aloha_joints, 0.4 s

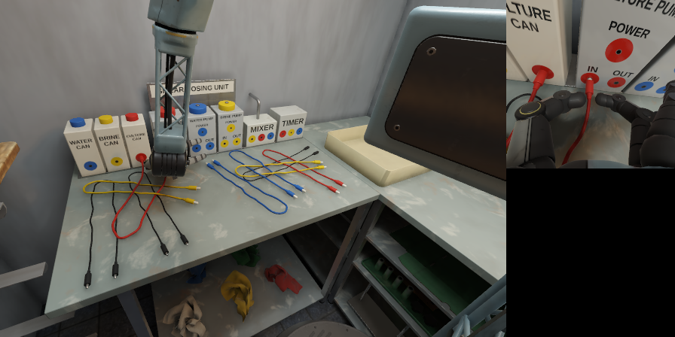R joints -13 87 6 86 40 -58 69, 863 100 846, 81 -31 -50, -28 -95 15, 14, tips 0 -20 157, 30 125 156, 0 18 160, -30 124 157. Torso joints 804. Camera 119 391 1332, 59 -58 -56, -67 -74 7
[-0.227, 1.510, 0.103, 1.496, 0.693, -1.006, 1.209, 0.09, 0.000, -0.020, 0.157, 0.030, 0.125, 0.156, 0.000, 0.018, 0.160, -0.030, 0.124, 0.157, 0.804]

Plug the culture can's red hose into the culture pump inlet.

[-0.259, 1.576, 0.085, 1.462, 0.659, -1.160, 1.281, 0.08, 0.000, -0.019, 0.157, 0.030, 0.125, 0.157, 0.000, 0.017, 0.160, -0.030, 0.124, 0.157, 0.804]
